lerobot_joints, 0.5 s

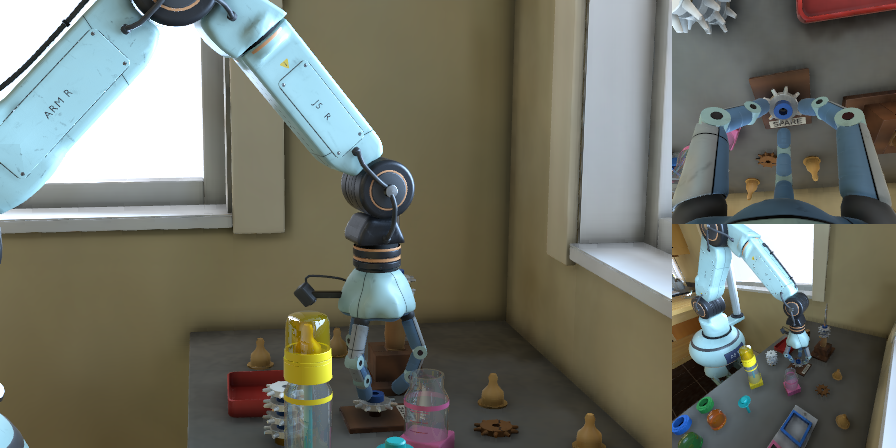R joints -3 26 104 -1 40 -40, 462 25 831, 0 0 -100, 72 69 0, 38, tips 0 -27 147, 23 13 146, -24 13 146. Torso joints 200. Camera 77 -1182 1261, 26 95 -18, 96 -27 0
{"j1.pos": -3.0, "j2.pos": 25.6, "j3.pos": 104.4, "j4.pos": -0.9, "j5.pos": 39.6, "j6.pos": -40.1, "grip.pos": 27, "thumb_x.pos": 0.0, "thumb_y.pos": -27.5, "thumb_z.pos": 146.7, "index_x.pos": 23.3, "index_y.pos": 13.3, "index_z.pos": 146.3, "middle_x.pos": -23.7, "middle_y.pos": 13.5, "middle_z.pos": 146.2, "t1.pos": 199.9}

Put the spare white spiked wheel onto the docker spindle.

{"j1.pos": -2.9, "j2.pos": 26.3, "j3.pos": 105.1, "j4.pos": -0.9, "j5.pos": 38.3, "j6.pos": -40.1, "grip.pos": 28, "thumb_x.pos": 0.0, "thumb_y.pos": -27.1, "thumb_z.pos": 146.4, "index_x.pos": 24.3, "index_y.pos": 14.3, "index_z.pos": 146.3, "middle_x.pos": -23.3, "middle_y.pos": 13.2, "middle_z.pos": 146.4, "t1.pos": 199.9}
